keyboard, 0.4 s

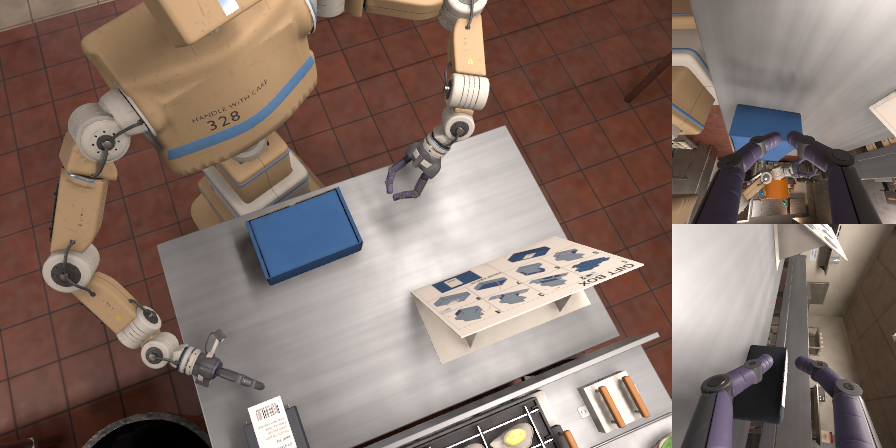R -162 1186 11, 94 9 -33, 8 -100 -3, 25, tips 0 -21 146, 0 21 146. L 160 1140 466, -51 76 -41, 64 2 -77, 5, tips 0 11 146, 0 -10 147. Base. Camera 2081, 1 95 32, 100 -1 0

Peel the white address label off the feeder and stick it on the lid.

R> d3 s8 L> x1
